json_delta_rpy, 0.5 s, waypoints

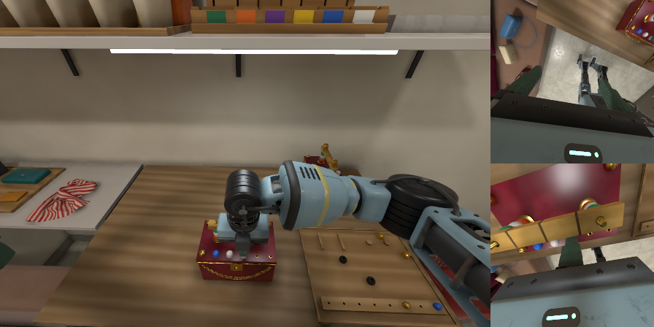R 411 -37 931, 0 0 -100, -15 -99 0, 0. L 287 301 1205, 0 0 -100, 0 -100 0, 110. Base. Head -7 37. Camera 150 -11 1409, 79 -10 -60, -12 -99 0

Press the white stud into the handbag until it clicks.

{"right": {"position": {"x": 0.0, "y": -0.3, "z": 3.1}, "rotation": {"roll": -0.2, "pitch": 0.3, "yaw": 0.0}}, "left": {"position": {"x": 1.6, "y": 0.4, "z": 0.1}}, "base": {"forward": 0.1, "left": 0.0, "turn_left": 0.0}, "head": {"pan": -0.1, "tilt": 0.0}}
